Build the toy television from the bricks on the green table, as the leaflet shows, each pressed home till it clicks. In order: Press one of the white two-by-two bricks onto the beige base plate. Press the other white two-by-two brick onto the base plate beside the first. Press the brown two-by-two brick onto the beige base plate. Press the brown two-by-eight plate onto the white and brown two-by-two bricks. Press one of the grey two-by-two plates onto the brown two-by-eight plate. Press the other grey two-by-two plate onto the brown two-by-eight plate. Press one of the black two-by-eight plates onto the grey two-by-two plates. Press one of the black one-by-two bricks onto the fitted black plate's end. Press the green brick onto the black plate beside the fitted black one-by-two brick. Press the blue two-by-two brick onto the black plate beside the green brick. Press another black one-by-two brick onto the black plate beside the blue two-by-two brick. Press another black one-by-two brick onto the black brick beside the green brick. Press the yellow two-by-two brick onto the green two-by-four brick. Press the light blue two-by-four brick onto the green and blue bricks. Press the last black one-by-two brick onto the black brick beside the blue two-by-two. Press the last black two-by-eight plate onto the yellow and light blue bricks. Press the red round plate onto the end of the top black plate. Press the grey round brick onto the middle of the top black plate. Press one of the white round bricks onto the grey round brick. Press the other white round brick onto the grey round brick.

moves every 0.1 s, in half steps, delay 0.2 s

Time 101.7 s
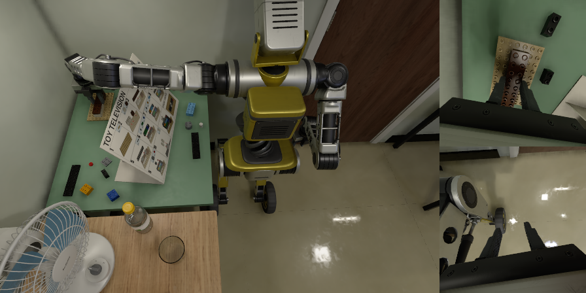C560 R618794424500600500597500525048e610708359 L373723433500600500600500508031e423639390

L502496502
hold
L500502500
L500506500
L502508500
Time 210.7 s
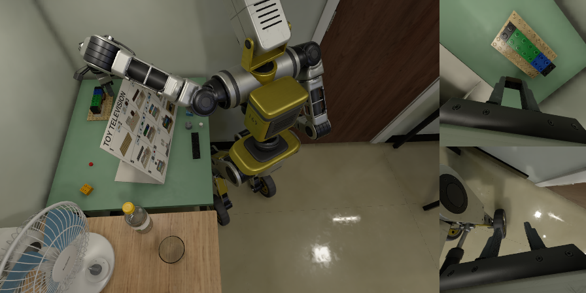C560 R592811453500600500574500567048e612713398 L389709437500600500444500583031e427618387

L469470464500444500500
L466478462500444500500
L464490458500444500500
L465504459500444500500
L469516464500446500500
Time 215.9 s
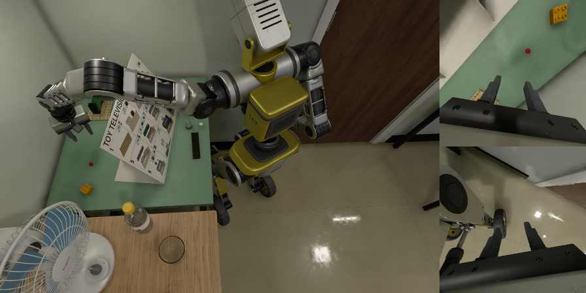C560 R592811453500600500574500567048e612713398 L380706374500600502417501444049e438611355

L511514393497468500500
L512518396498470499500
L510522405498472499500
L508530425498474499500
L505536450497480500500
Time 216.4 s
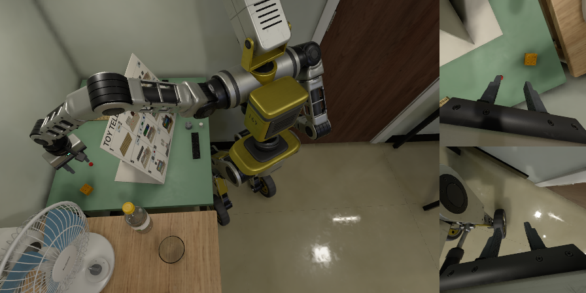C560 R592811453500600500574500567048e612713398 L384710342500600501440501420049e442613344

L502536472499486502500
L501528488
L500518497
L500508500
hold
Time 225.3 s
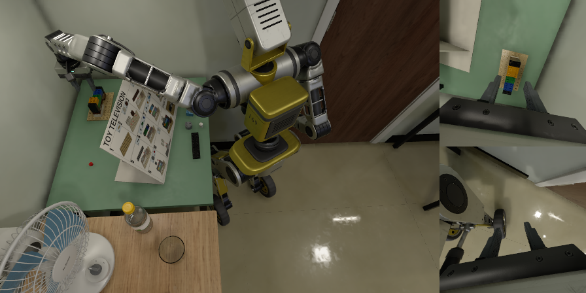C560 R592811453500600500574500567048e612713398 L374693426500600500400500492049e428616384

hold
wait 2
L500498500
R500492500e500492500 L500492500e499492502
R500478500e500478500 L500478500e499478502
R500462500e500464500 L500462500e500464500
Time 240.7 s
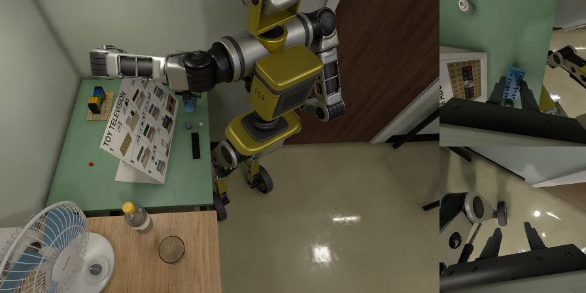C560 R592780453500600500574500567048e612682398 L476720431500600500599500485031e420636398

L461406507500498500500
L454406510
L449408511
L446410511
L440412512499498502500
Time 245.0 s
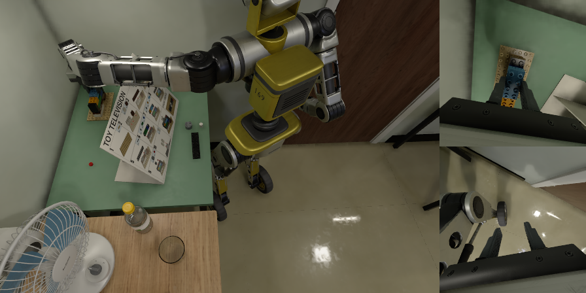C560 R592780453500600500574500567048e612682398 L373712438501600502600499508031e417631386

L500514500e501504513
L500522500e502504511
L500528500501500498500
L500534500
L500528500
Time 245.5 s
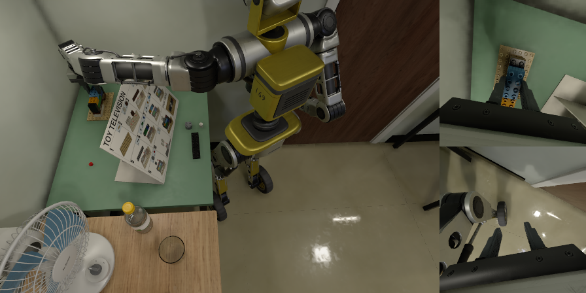C560 R592780453500600500574500567048e612682398 L373713438502600501600498508031e417631388

L500526500
L501518498
L501508498500500500500
L501506498
hold
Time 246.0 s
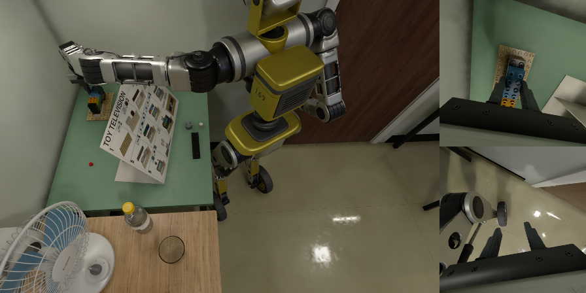C560 R592780453500600500574500567048e612682398 L373713438502600501600498508031e418632389

L500506500
hold
L500500500
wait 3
L500500500500500500510
hold
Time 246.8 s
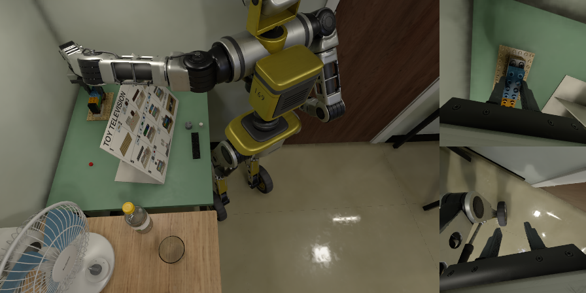C560 R592780453500600500574500567048e612682398 L373713438502600501600498508031e417631388

hold
L500498500
L500492500
L500478500
L501466498
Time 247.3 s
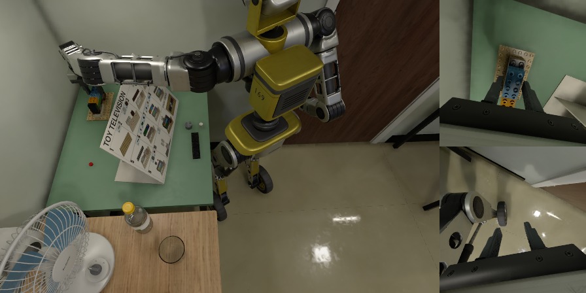C560 R592780453500600500574500567048e612682398 L373713438502600501600498508041e417631388

L501472498
hold
hold
hold
L500500500500500500460
hold
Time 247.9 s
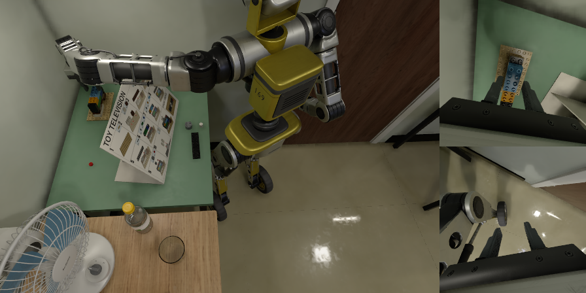C560 R592780453500600500574500567048e612682398 L373707438502600501600498508041e417629386

hold
hold
L500502500
L500506500499500502500
L500512500498500503500
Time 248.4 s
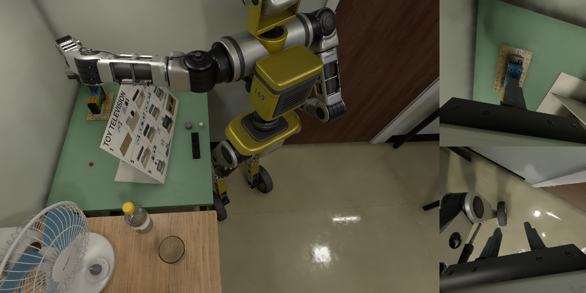C560 R592780453500600500574500567048e612682398 L373707438502600501600498508000e417629386

L500518500
L500520500
L500522500
L500528500
L500532500499500502500
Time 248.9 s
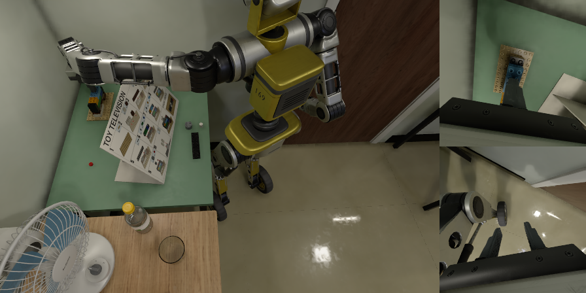C560 R592780453500600500574500567048e612682398 L373709438500600501600500508000e417630387

L500536500
L500538500499500494500
L500540500
L500542500498500499500
L500542500499500502500
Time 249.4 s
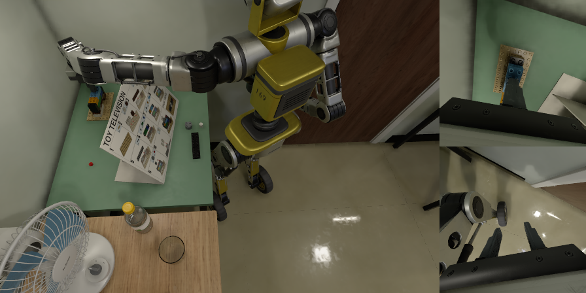C560 R593780453500600500574500567048e612682398 L373709438501600500600499508000e417630387

hold
L500538500
R497498500 L500528500
L500514500
L500498500500500500500
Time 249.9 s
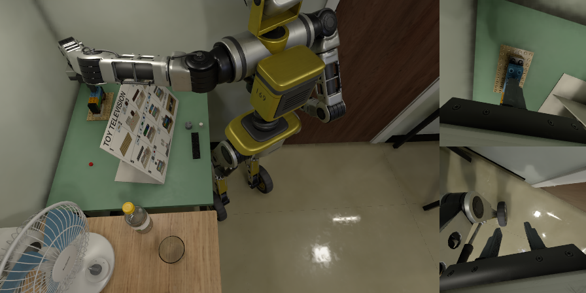C560 R592780453500600500574500567048e612682398 L373709438500600500600500508000e417630387

L500486500
L500486500502500501500
hold
hold
hold
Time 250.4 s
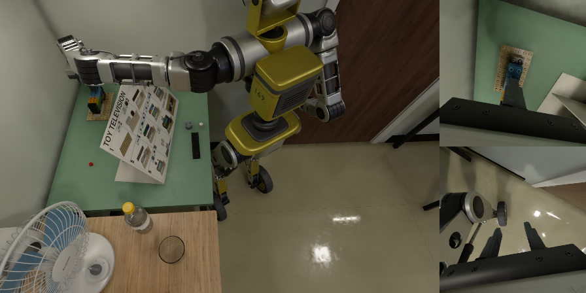C560 R592780453500600500575500567048e612682398 L373707438500600500600500508000e417629385

L511494508500510500540
L526490516500522500540
L531488519500538500540
L530488516500550500540
L526488516500556500500
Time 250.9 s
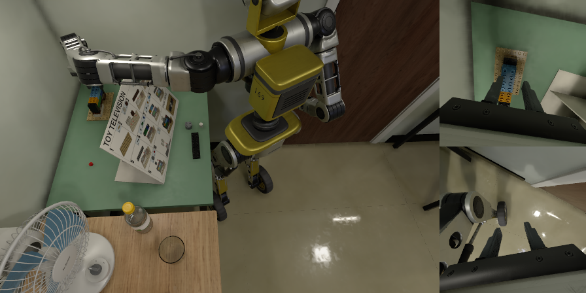C560 R592780453500600500574500567048e612682398 L377706440500600500600500497053e417628385

L524490514500558500500
L524492514500558500500
L524492514500556500500e499490502
L526490516500556500500
L527488517500558500500
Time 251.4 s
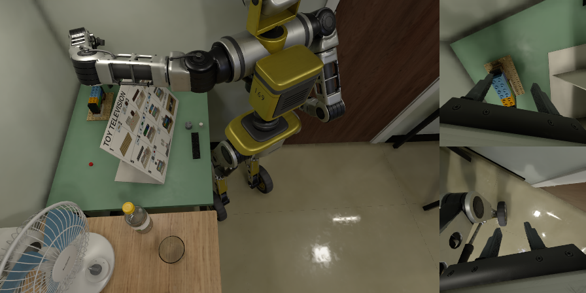C560 R592780453500600500574500567048e612682398 L384703444500600500584501446080e417627383

L530490516498558499500
L533490518500558500500
L537488524500558500500
L542486524500558500500
L552488527500558500500
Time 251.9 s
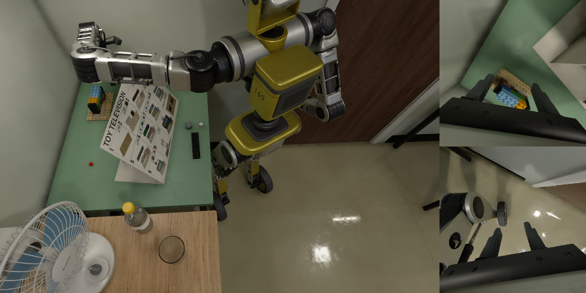C560 R592780453500600500574500567048e612682398 L392700449500600500543500410080e417625384

L559488527500558500500
L567488530500558500500e502490518
L569492531500556500500e502488521
L565496529498556499500
L559498524498556499500
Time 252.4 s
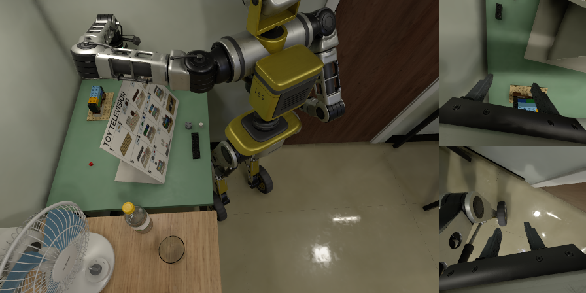C560 R592780453500600500574500567048e612682398 L408696457499600500489500401080e417623387

L550502520501554498500
L540504516501548498500
L529504511500538500500
L520504507500526500500
L509502504500514500500
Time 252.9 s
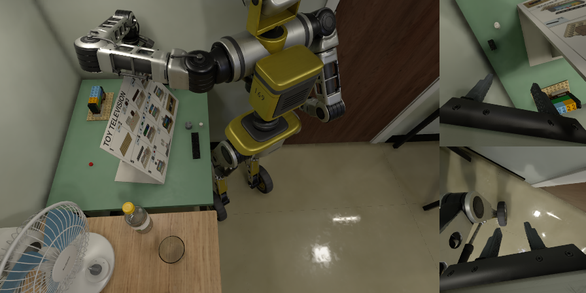C560 R592780453500600500574500567048e612682398 L421696462500600500443500418080e418623392

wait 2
L500500500
hold
Le503478507
Le505462511
L500500500e506458512
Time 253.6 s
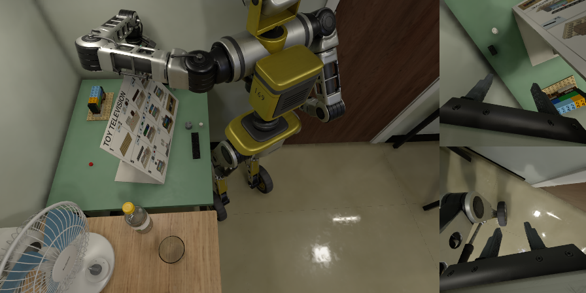C560 R592780453500600500574500567048e612682398 L423697463500600500436500423080e418621394

Le507464515
Le510460517
Le512460518
Le513460519
Le517458521
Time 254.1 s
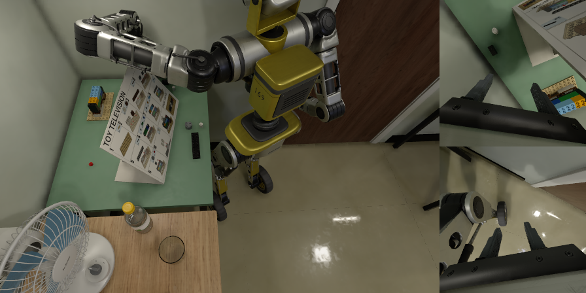C560 R592780453500600500574500567048e612682398 L423697463500600500436500423080e420612397

hold
Le505488506
hold
hold
hold
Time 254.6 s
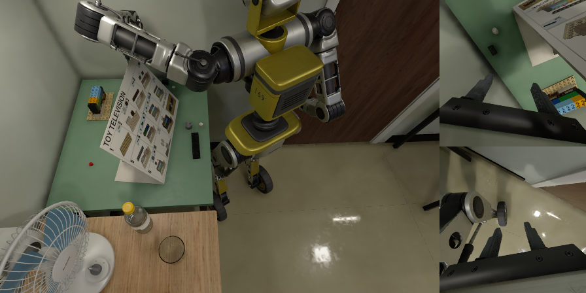C560 R592780453500600500574500567048e612682398 L423697463500600500436500423080e423604401

L512506504500516500500e496516499
L525510510498532499500e491532499
L535514512498542499500e492536504
L541518514500548500500e494536508
L546522515500552500500e495544511
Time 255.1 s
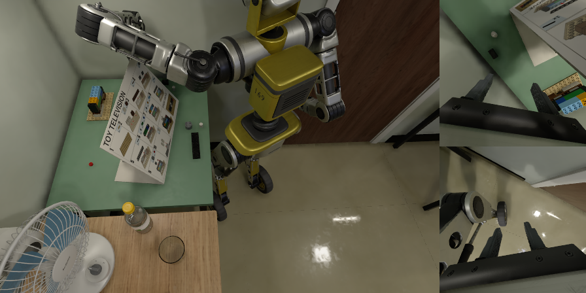C560 R592780453500600500574500567048e612682398 L426698464500600500427500432080e422607402

L547526516500552500500e501536520
L549532514500550500500
L550536515501548498500
L542540513501540498500
L534544511500532500500
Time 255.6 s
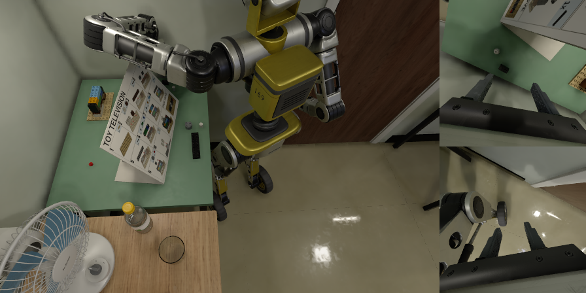C560 R592780453500600500574500567048e612682398 L438705468500600499404500473080e422617407

L521544508502520501500
L512542504502512501500
L504532501
L502520501
L500510500
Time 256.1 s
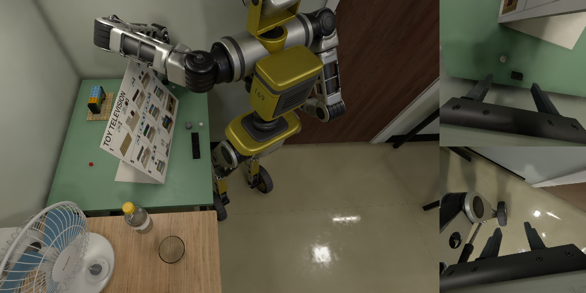C560 R592780453500600500574500567048e612682398 L446716471500600500400500499080e424623414

hold
hold
hold
L502512501
L502528501
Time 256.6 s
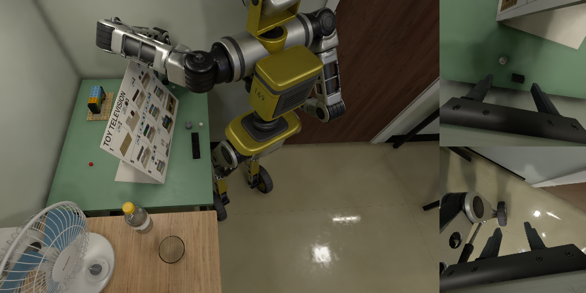C560 R592780453500600500574500567048e612682398 L447719471500600500400500499080e425625415

L502538501498500499500
L502538501
L500532500
L500522500
L500510500
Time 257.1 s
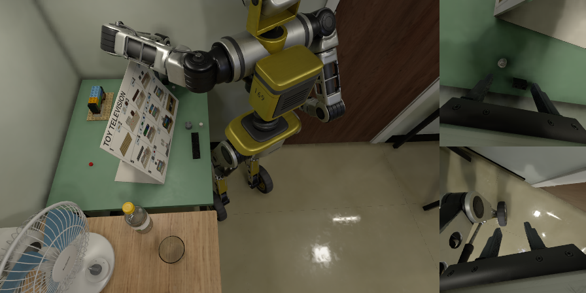C560 R592780453500600500574500567048e612682398 L447728471500600499400500499080e426630417

hold
L500500500
hold
L500500500500500500460
L500500500500500500460
L500500500500500500460
L500500500500500500460
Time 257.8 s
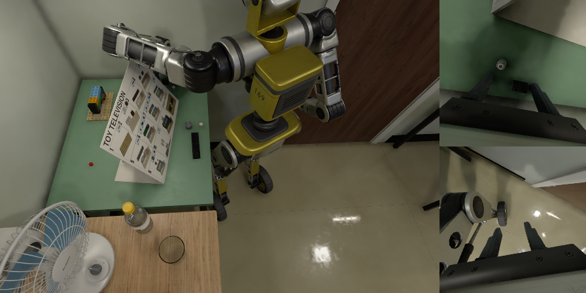C560 R592780453500600500574500567048e612682398 L447729471500600500400500499076e426631417

L500500500500500500464
hold
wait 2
L500484500e498484499
L500464500
L498446499500494500500
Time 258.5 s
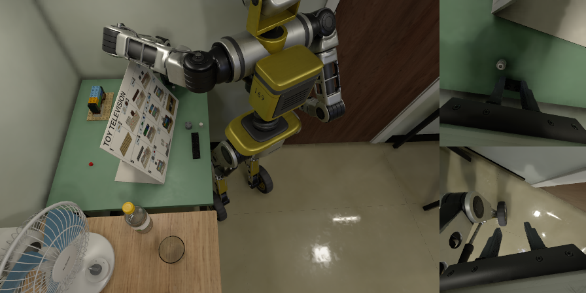C560 R592780453500600500574500567048e612682398 L447729471500600500400500499031e426631417

L496434495500486500500
L490422490500472500500
L485418487500456500500
L481424485500448500500
L480434483498444499500e491460464
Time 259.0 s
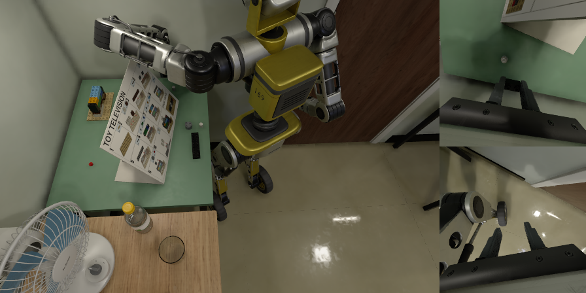C560 R592780453500600500574500567048e612682398 L446714470500600500401500488031e424621412

L479440485498442499500
L476444486500442500500
L472448488500444500500
L469452488500444500500
L464454489500444500500
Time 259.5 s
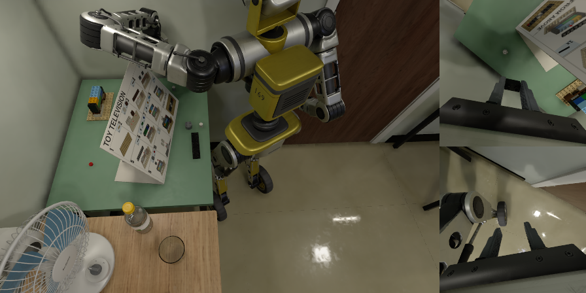C560 R592780453500600500574500567048e612682398 L440695466500600500420500439031e421612402

L458456490500444500500e498480474
L449458493500442500500
L441462493500442500500
L431470491500444500500
L420476488500444500500e494514481
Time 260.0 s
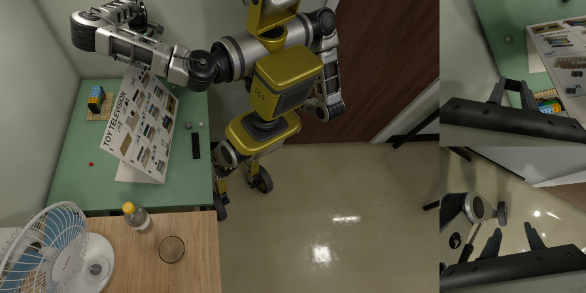C560 R592780453500600500574500567048e612682398 L429683463500600501463501407031e420607394

L409488480500444500500
L402500473500444500500
L402512469499444502500
L407522469499444502500
L416532473500444500500
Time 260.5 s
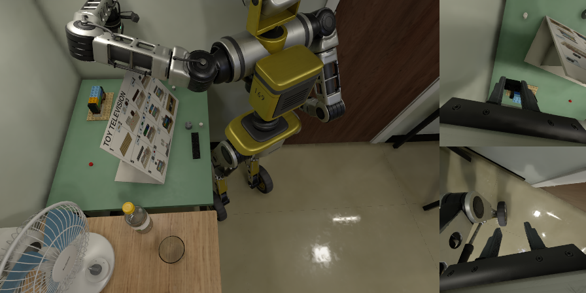C560 R592780453500600500574500567048e612682398 L407678458501600501516501401031e419610388

L429536480500444500500
L441534486499444502500
L454532490499444502500
L462528491502444501500
L467526494502444501500
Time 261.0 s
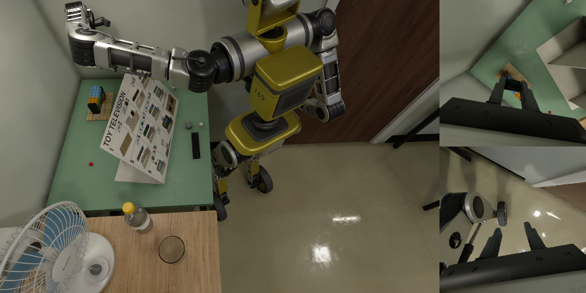C560 R592780453500600500574500567048e612682398 L384686451501600500569500428031e418616390

L472524495500444500500
L475524497500444500500
L478524497500444500500
L480526498500446500500
L482528497500454500500
